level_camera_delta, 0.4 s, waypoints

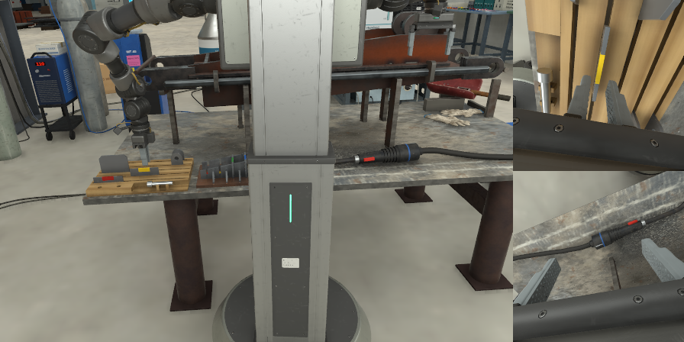R 568 214 1362, 0 100 0, -100 0 8, 110. L -447 591 1396, 0 100 0, 0 0 100, 22. Base. Camera 678, -1 42 91, 100 4 0

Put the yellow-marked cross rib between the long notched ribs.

R500500500 L487507499500494500500 B500500500
